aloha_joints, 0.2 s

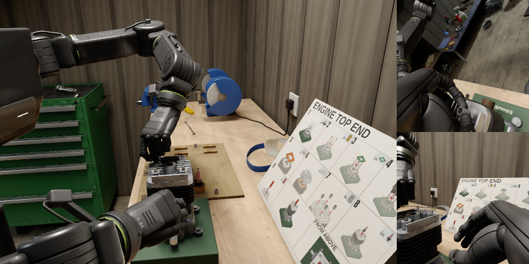R joints 35 55 -47 106 118 -35 -15, 481 -99 175, -18 76 -63, 79 49 36, 11, tips 13 27 105, 18 51 105, 3 51 105, -10 52 102, -23 53 92. L joints 99 41 -107 107 124 -54 -58, 426 61 187, 1 1 -100, 34 94 2, 1, tips 15 -28 90, 17 -47 92, 6 -37 53, -8 -34 48, -18 -34 44. Torso joints 814. Base. Camera 625 -479 462, -18 92 -35, 98 18 -4
[1.736, 0.720, -1.868, 1.869, 2.169, -0.950, -1.020, 0.01, 0.015, -0.028, 0.090, 0.017, -0.047, 0.092, 0.006, -0.037, 0.053, -0.008, -0.034, 0.048, -0.018, -0.034, 0.044, 0.613, 0.953, -0.820, 1.848, 2.068, -0.617, -0.268, 0.13, 0.013, 0.027, 0.105, 0.018, 0.051, 0.105, 0.003, 0.051, 0.105, -0.010, 0.052, 0.102, -0.023, 0.053, 0.092, 0.814, 0.000, 0.000, 0.000]

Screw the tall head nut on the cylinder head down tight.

[1.701, 0.598, -1.824, 1.694, 2.312, -1.243, -1.462, 0.00, 0.016, -0.035, 0.087, 0.017, -0.037, 0.087, 0.006, -0.038, 0.052, -0.008, -0.034, 0.048, -0.018, -0.035, 0.043, 0.622, 0.956, -0.822, 1.854, 2.065, -0.617, -0.255, 0.13, 0.013, 0.027, 0.105, 0.018, 0.051, 0.106, 0.003, 0.051, 0.105, -0.010, 0.051, 0.102, -0.023, 0.054, 0.092, 0.810, 0.000, 0.000, 0.000]
